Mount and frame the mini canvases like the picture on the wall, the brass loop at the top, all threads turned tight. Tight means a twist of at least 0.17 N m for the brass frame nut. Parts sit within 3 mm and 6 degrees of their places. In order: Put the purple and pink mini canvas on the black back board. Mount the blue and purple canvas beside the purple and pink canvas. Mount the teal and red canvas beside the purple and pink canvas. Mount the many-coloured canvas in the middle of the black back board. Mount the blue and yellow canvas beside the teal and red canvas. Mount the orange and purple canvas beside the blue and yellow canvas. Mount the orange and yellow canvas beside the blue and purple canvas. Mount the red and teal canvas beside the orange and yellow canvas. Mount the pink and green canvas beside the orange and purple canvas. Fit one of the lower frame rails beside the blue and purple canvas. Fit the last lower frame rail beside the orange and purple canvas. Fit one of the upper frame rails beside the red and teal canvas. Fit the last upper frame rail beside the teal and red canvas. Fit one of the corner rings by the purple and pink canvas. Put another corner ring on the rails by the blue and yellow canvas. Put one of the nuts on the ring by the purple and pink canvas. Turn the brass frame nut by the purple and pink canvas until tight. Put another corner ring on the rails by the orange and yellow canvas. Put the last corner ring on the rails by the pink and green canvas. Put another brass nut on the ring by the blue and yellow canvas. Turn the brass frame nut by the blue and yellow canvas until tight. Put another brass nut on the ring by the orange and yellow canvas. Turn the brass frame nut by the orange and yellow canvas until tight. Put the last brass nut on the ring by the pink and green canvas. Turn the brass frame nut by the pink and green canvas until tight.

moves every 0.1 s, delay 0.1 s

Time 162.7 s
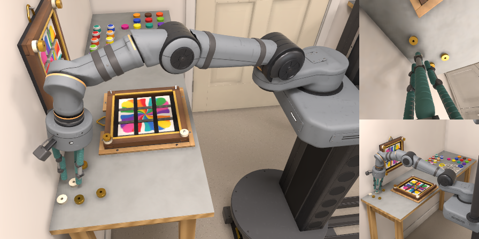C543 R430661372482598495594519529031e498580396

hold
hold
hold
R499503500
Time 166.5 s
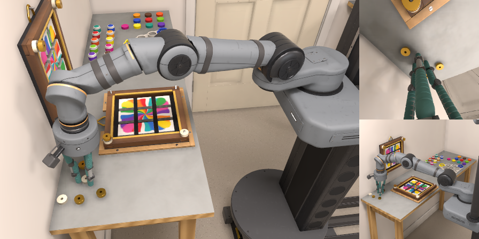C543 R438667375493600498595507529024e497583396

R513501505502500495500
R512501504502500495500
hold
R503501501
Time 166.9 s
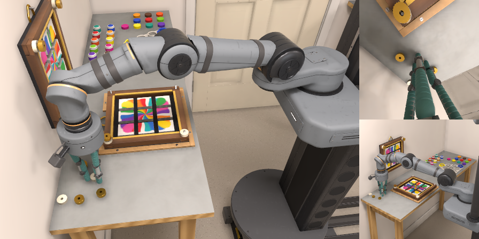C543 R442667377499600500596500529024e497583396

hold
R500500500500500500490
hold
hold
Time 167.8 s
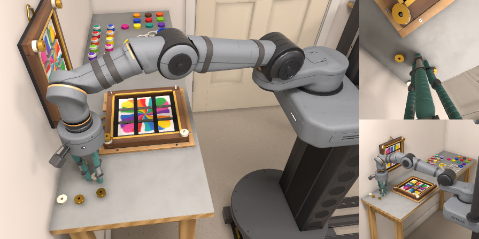C543 R442664377499600500596500529023e498582396

R504460501
R506466504
R506480517
R506494534
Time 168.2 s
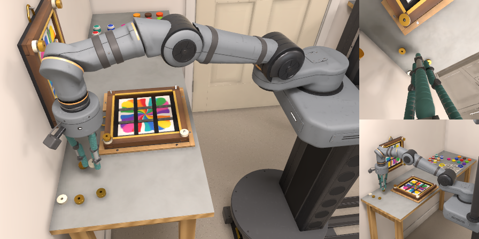C543 R444650380499600501596501530023e500572398

R502500551
R497501561
R495500564
R495500564
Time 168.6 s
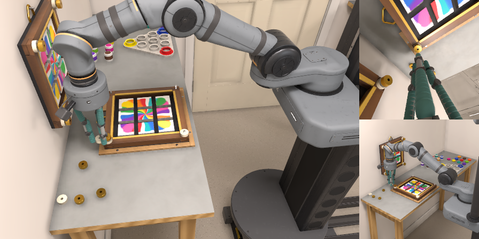C543 R444650405500600500596500529023e501564414

R496500563
R495500564
R495500564
R495500564
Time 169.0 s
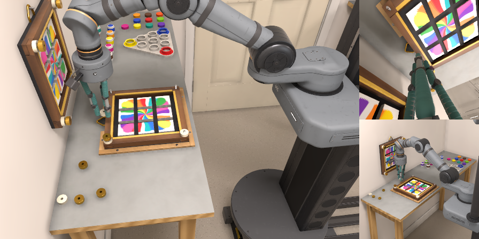C543 R442650433500600500596500529023e500563431

R495500563
R495501561
R496507550
R497512534501500501500
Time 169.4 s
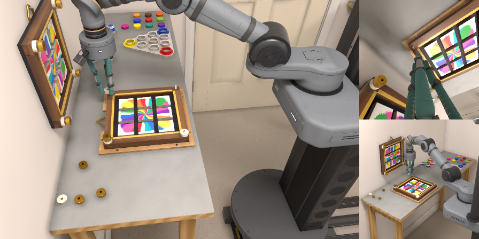C543 R440651459500600500596500529023e498569447

R498509515
hold
R500500500
hold
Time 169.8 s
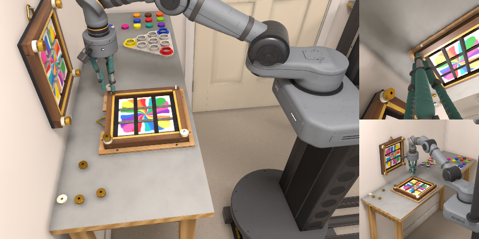C543 R440654463499600501596500530023e497570449

hold
hold
R500501499
R501503500499500499500
R501504501
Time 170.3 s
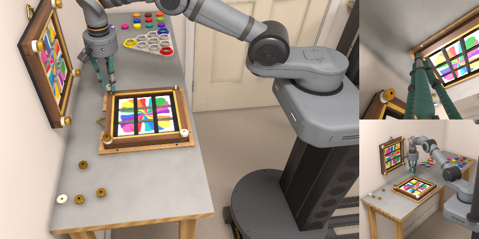C543 R440654463500600501596500529023e497571450

R500505501
R500505499
R500506499
R500506500
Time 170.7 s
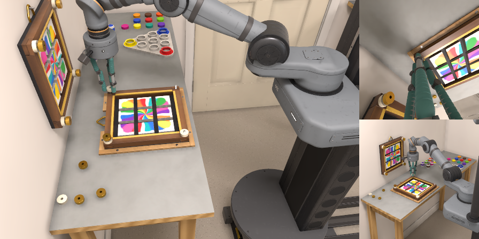C543 R440656463500600500596500529023e497572450

R500506501
R500505500
R500505500
R500504500
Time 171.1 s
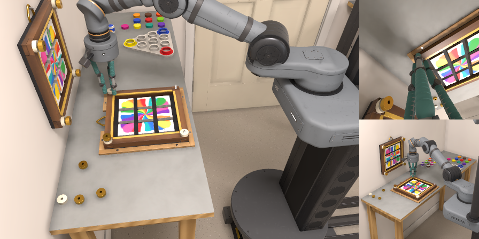C543 R440659463500600500596500530023e496573450

hold
hold
R500500500500500500510
R500500500500500500507
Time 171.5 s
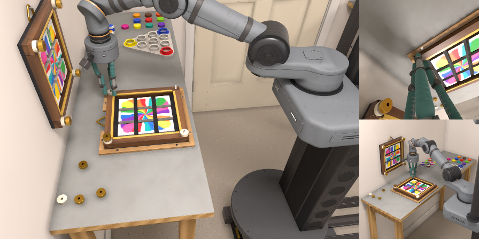C543 R440660463500600500596500530023e496573450

hold
hold
hold
hold
R500484498
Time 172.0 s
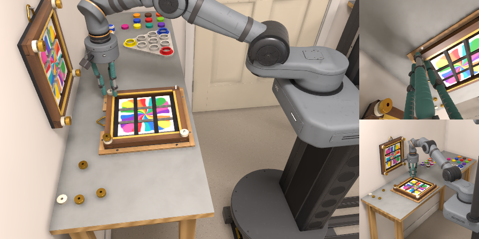C543 R440660463500600500596500530031e496573450

R499469493500499501500
R498470474497495503500
R497482454494490505497
R496492441493488506500
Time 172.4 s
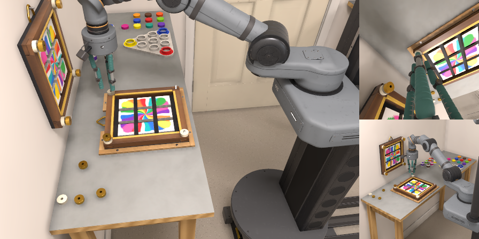C543 R439649452496600496593506537029e500565445

R496498437493487507496
R496499436493487509500
R496499436493488509500
R495499436494488509500
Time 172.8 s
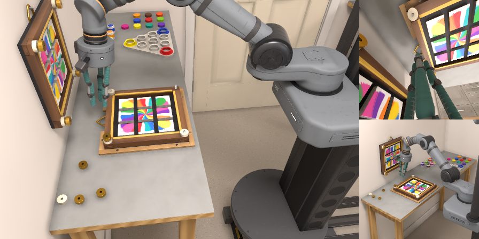C543 R437648428487598485584519551025e504557433

R495500436494487510497
R496500437494487510500
R496499437494488511500
R495499436495488511500
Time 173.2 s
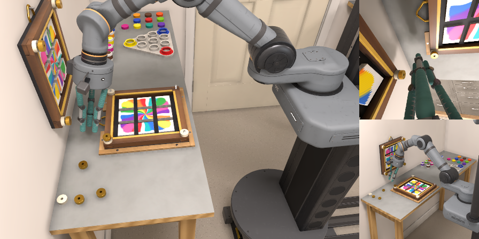C543 R435648399477594474569535564022e507554421

R495499436495488511496
R495500437496489511500
R494503440496489511500
R491512449497492509500
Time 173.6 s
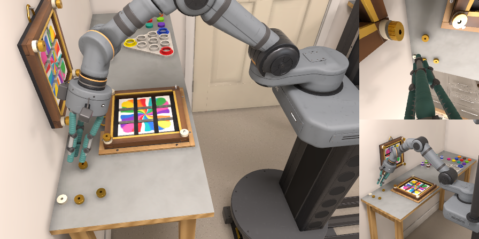C543 R433648371467587463550549572018e507556409

R487521461498495506500
R486527473498497504500
R488526482
R492516492
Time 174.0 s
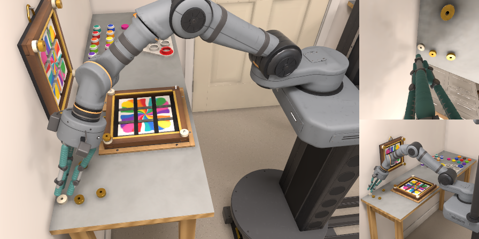C543 R428657356464583459540554574018e502566402

hold
hold
hold
hold
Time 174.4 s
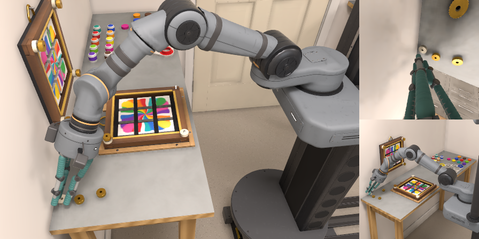C543 R427660354463583458540555573018e502568401

hold
R499501499
R498502498
R497504496
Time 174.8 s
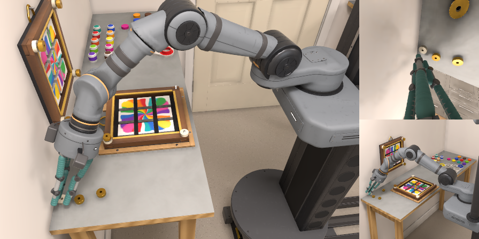C543 R426660354463583458540555573018e501568401

R497506496
R496509495
R496510495
R497507496
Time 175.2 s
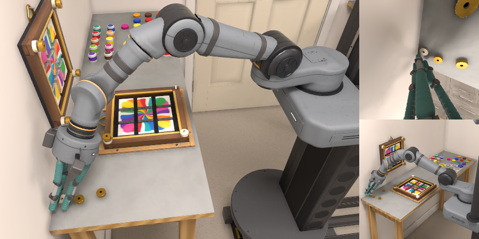C543 R424664352463583458540555573018e500572400

R498503499
R498501506
R498500513
R499500514
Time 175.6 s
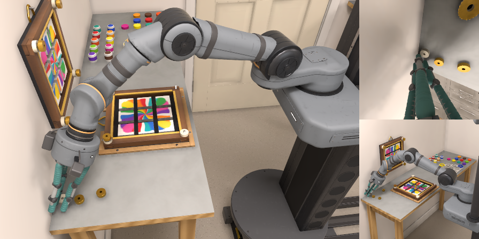C543 R424665354463583458540555573018e499573401

R500500512
R501500511
R502500511
R503501512
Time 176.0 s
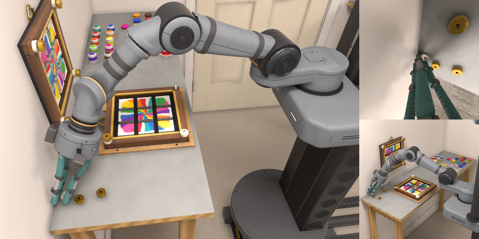C543 R424665359463583458540555573018e499571405

R504500511
R505500509
R507500508
R509500507
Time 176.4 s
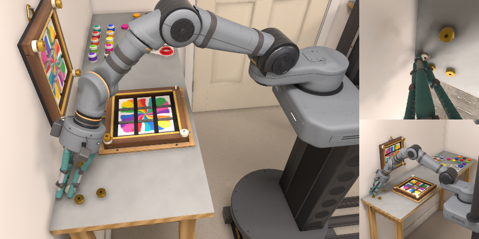C543 R427665363463583458540555573018e500568408

R509500507
R510500506
R510500506
R510501506
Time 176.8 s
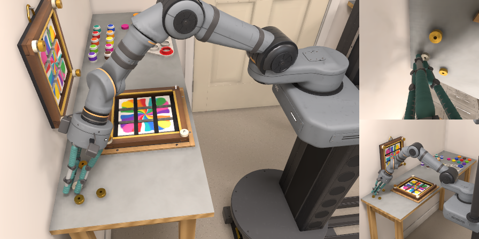C543 R431664366463583458540555573018e501565410

R510501505
R511500505
R511500505
R510500506
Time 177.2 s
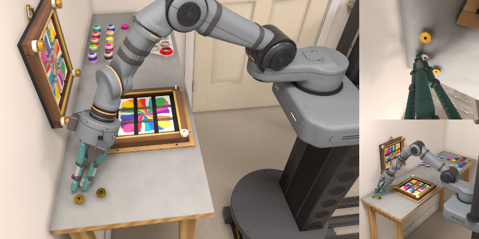C543 R435664369463583458540555573018e503562412

R509501505500500499500
R505500503
R502498500
R500498500
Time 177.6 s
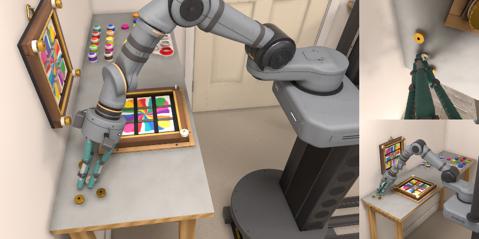C543 R438664370464583458541555573018e504560413

hold
hold
hold
R505489505
R509479510501500500503
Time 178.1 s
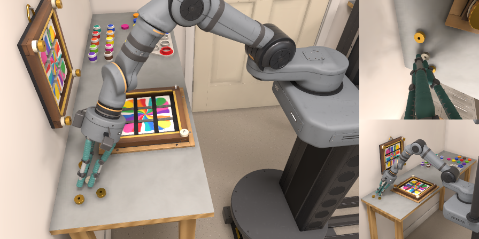C543 R438664370464583458541555573018e505559414

R508481509504500497503
R505490504507501493505
R502498500511501491500
R500501500513501490503
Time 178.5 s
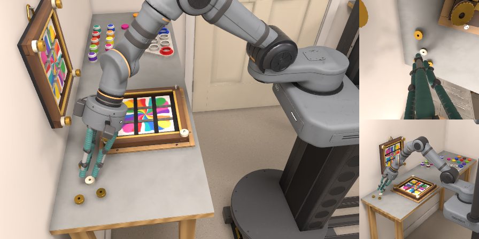C543 R441657373469588464544547576024e508555410

R499501502514502489500
R499501502514502489503
R499502501514501490500
R499503501514501490500
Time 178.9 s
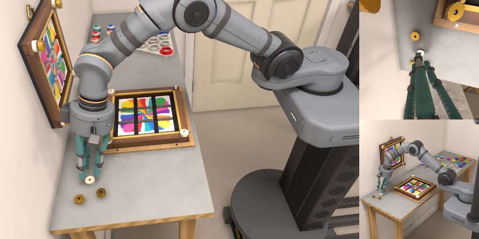C543 R440657373483597483551523583030e504564401

R499507500512501492500
R499512500509501494500
R500510499506501496500
R500504499502500499503
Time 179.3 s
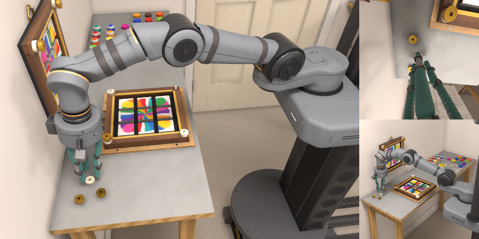C543 R440660374495600499555504584030e499580394

hold
hold
hold
hold
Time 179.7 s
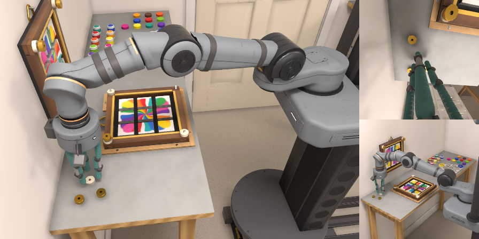C543 R440660374495600500554503584033e499580394

hold
R499502501
R497503501
R497505501
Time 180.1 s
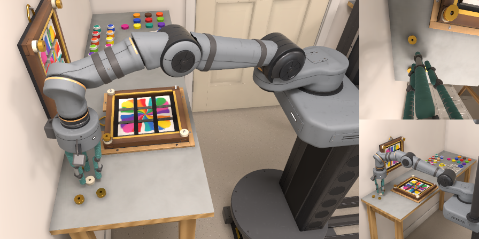C543 R440661374495600500554503584033e498581394

R499507500500501500500
R499509500
R499510500
R499508500
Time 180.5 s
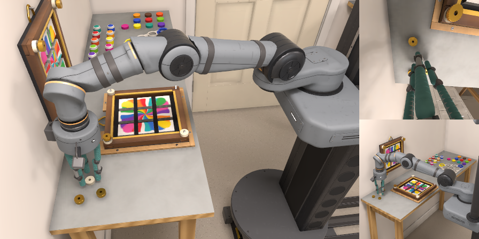C543 R439664374495600500555503583033e498584394

R499505500
hold
hold
hold
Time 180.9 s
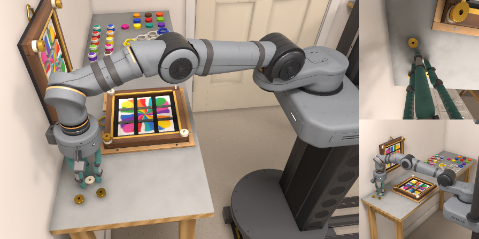C543 R439666374495600500555503583033e498584394

R500500500500500500482
R500501500
hold
hold
hold
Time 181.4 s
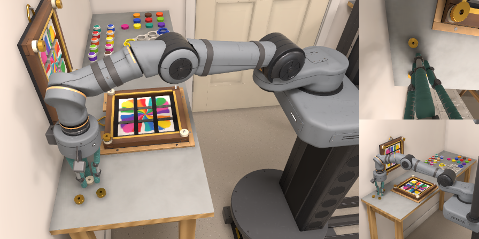C543 R439666374495600500555503583024e498584394

hold
hold
hold
R501484500
R503467501
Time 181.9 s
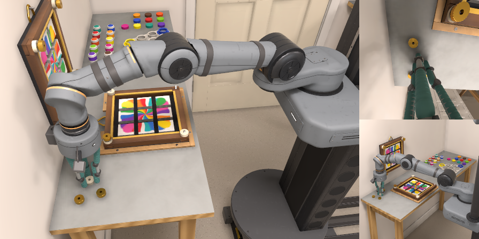C543 R439664374495600500555503583024e498583394

R509461511
R516466523
R521479534
R525493541
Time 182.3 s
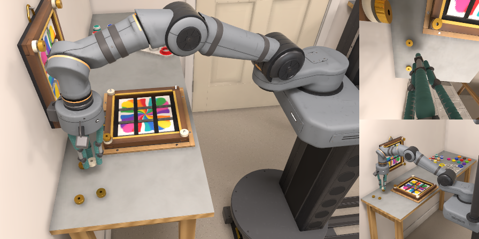C543 R445650383494600499555504584024e504564401

R529500546
R532501551
R534500555
R534500556
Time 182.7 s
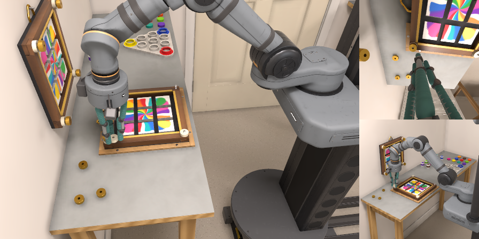C543 R458650404493600499555504584024e514548414

R534501555
R534501555
R534501555
R534501555501500499500
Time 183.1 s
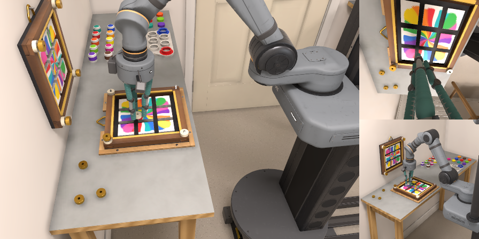C543 R473650428494600499554504584024e523539428

R534500555
R533500555
R533500555
R533500555
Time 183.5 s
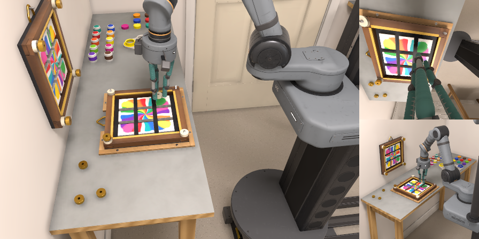C543 R487650453494600500554504584024e533534442

R529503549
R521510537
R513512523
R506507509
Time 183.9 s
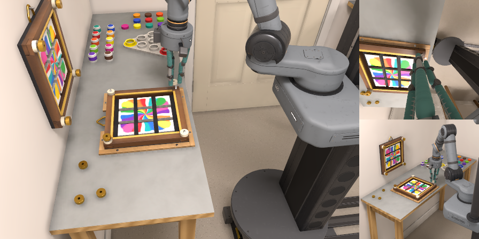C543 R498653469495600499555504584024e536534453

R501501502
hold
hold
R500501500
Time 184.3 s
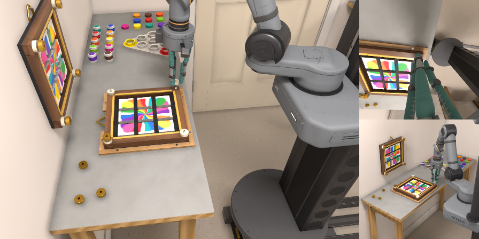C543 R498653470495600500555503584024e536534453

R501503499
R501505499
R500505499
R500505500
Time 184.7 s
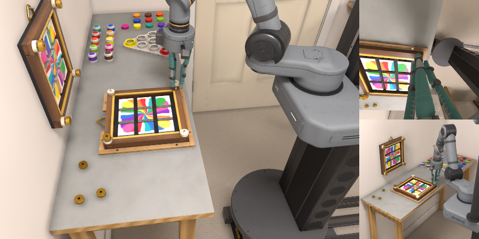C543 R498655469495600500555503584024e535535453

R501505500
R501506500
R500506500
R499505500
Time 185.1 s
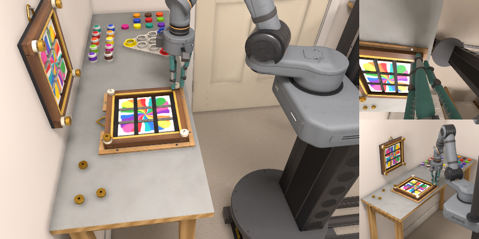C543 R498658469495600500555503584024e533536454

R500505500
R500504500
hold
hold
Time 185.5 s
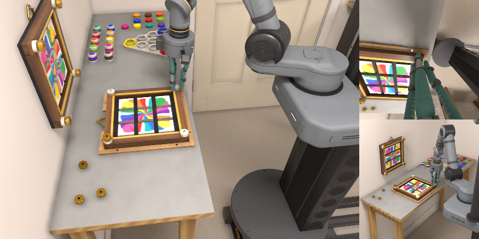C543 R498659469495600500555503584024e532536455

R500500500500500500510
R500500500500500500507
hold
hold
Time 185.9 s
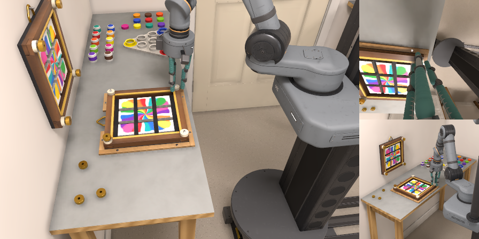C543 R498659469495600500555503584031e532536455

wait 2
R500484499500499500500
R499470494500497500500
R492472477501487500500
R483483459501475499500
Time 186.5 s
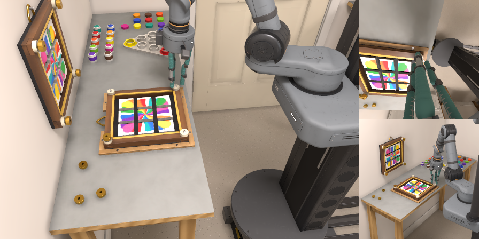C543 R498651468494600500551503586031e538533449

R476493449502469499500
R474498445502467499500
R475500444501466499500
R475500444501466499500
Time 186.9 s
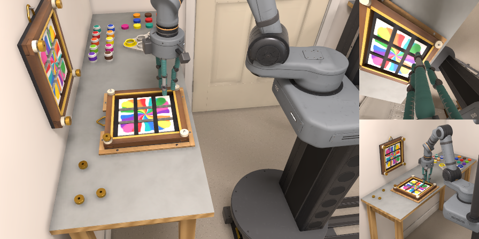C543 R487648445496600501506499600031e532534437

R474501444500466500500
R474501444500466500500
R475500445500466500500
R474500445500466500500
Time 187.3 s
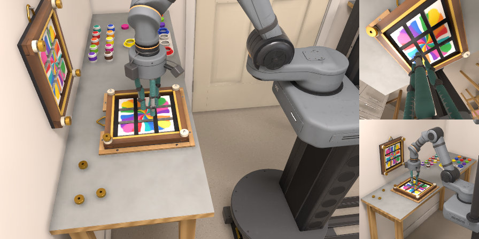C543 R476648421498600501455498589031e523539424

R474500445500466500500
R474500444500466499500
R474500444500466500500
R474500445500466500500
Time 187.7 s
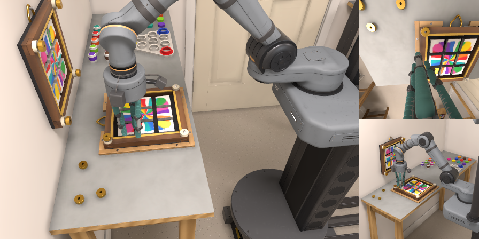C543 R464648396500600501417499555031e514549410

R474500445499466500500
R474501447499468500500
R477507454499472501500
R480515461499476501500
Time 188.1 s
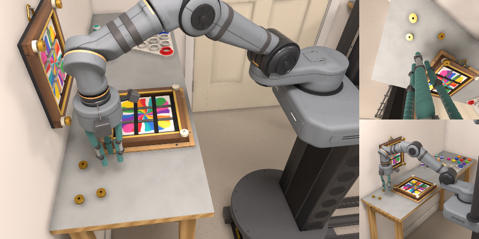C543 R453649373501600501400501509031e505567395

R485523474499484501500
R491529487499492501500
R495523497
R497510500
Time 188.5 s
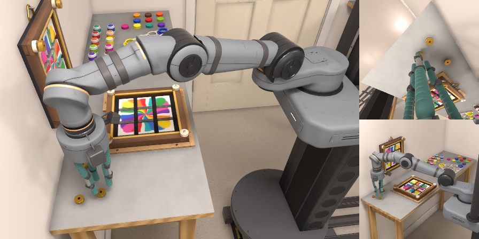C543 R449659363501600501401501488031e501581389

hold
hold
hold
hold
